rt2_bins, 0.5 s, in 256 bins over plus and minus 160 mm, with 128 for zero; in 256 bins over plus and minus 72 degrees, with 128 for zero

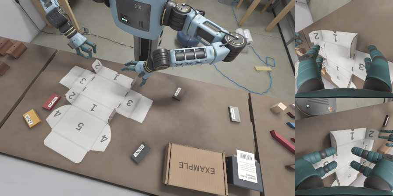R 360 -131 912, 1 57 -82, 0 82 57, 29, tips 19 -23 109, 19 23 109, -19 23 109, -19 -23 109. L 360 132 911, 0 -57 -82, 1 82 -57, 112, tips 19 66 131, 19 -64 131, -19 -64 131, -19 64 132. Base. Camera 728 349 1489, -43 -15 -89, -43 90 6

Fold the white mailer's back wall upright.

0 128 128 128 128 128 128 33 128 96 146 128 158 146 128 158 146 128 99 146 128 128 128 128 128 128 0 128 128 128 128 128 128 128 128 128 128 128 128 128 128 128
